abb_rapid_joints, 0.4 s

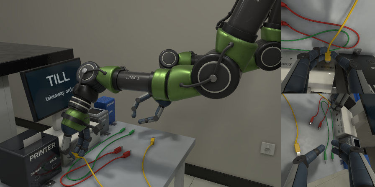R joints -21 1 90 28 -88 -5, 500 56 86, 49 61 -62, 77 2 63, 16, tips 0 -17 145, 12 16 147, -12 16 147. L joints 2 14 74 -38 -79 -87, 582 301 45, 14 -4 -99, 4 100 -4, 8, tips 0 13 145, 12 -10 147, -12 -13 147. Torso joints 813. Base. Camera 98 821 461, 43 -84 -31, -89 -46 0
T_ROB_R: MoveAbsJ [-21.3,1.3,89.8,27.7,-88.0,-4.6], vmax, fine, tool0;
T_ROB_R: g_MoveTo 15.8;
T_ROB_R: Set_thumb [0.0,-16.8,145.4];
T_ROB_R: Set_index [11.5,16.3,146.8];
T_ROB_R: Set_middle [-11.5,15.9,146.6];
T_ROB_L: MoveAbsJ [2.3,13.8,74.1,-37.9,-79.1,-87.3], vmax, fine, tool0;
T_ROB_L: g_MoveTo 8.1;
T_ROB_L: Set_thumb [0.0,13.5,145.2];
T_ROB_L: Set_index [11.5,-9.9,146.5];
T_ROB_L: Set_middle [-11.5,-13.5,147.2];
Set_torso [812.6];
Set_base [0.0,0.0,0.0];

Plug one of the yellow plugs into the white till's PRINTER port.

T_ROB_R: MoveAbsJ [-21.2,1.4,89.7,27.7,-88.0,-4.6], vmax, fine, tool0;
T_ROB_R: g_MoveTo 16.2;
T_ROB_R: Set_thumb [0.0,-17.0,145.5];
T_ROB_R: Set_index [11.5,16.0,146.8];
T_ROB_R: Set_middle [-11.5,15.4,146.9];
T_ROB_L: MoveAbsJ [2.2,14.6,73.2,-38.0,-78.9,-87.1], vmax, fine, tool0;
T_ROB_L: g_MoveTo 0.0;
T_ROB_L: Set_thumb [0.0,-2.5,138.2];
T_ROB_L: Set_index [11.5,2.1,141.5];
T_ROB_L: Set_middle [-11.5,1.4,141.3];
Set_base [0.2,0.0,0.0];
